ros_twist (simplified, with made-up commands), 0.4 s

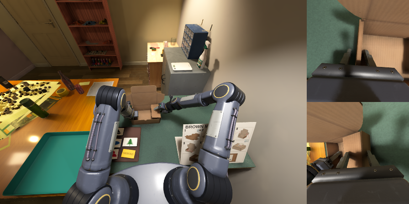R 579 -105 80, 38 53 -76, -2 -82 -58, 55. L 586 116 21, 47 -1 -88, -2 -100 0, 40. Base. Head -6 48. Camera 51 -10 781, 67 -7 -74, -10 -99 0

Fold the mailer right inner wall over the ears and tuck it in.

right_twist: {linear: {x: -0.005, y: 0.029, z: -0.030}, angular: {x: -0.94, y: -0.18, z: -0.08}}
right_gripper: {position: 0.055}
left_twist: {linear: {x: 0.000, y: 0.002, z: 0.000}, angular: {x: 0.00, y: 0.00, z: 0.00}}
left_gripper: {position: 0.040}
cmd_vel: {linear: {x: 0.000, y: 0.000}, angular: {z: 0.000}}
head: {pan: 0.00, tilt: 0.00}
